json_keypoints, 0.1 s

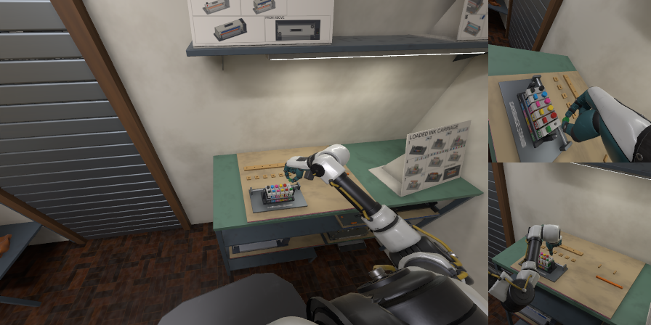R 453 -366 126, 5 1 -100, 90 42 5, 2, tips 15 35 124, 16 58 124, 7 45 62, -10 43 56, -22 41 51. Base. Camera 74 -32 665, 69 -22 -69, -31 -95 0
{"arm": {"points": [447.3, -367.6, 245.8, 443.6, -371.0, 125.4, 463.1, -361.9, 126.5], "thumb": [15.2, 35.1, 123.7], "index": [15.9, 58.3, 124.5], "middle": [6.6, 45.0, 62.4], "ring": [-10.1, 43.4, 55.8], "little": [-21.6, 41.4, 51.0]}, "base": [0.0, 0.0, 0.000]}

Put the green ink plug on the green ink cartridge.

{"arm": {"points": [439.8, -366.3, 238.7, 435.6, -368.2, 118.4, 453.6, -359.5, 119.3], "thumb": [16.2, 44.1, 120.9], "index": [17.0, 49.6, 121.6], "ring": [-10.4, 42.9, 55.9], "little": [-21.1, 40.9, 51.7]}, "base": [0.0, 0.1, 0.000]}
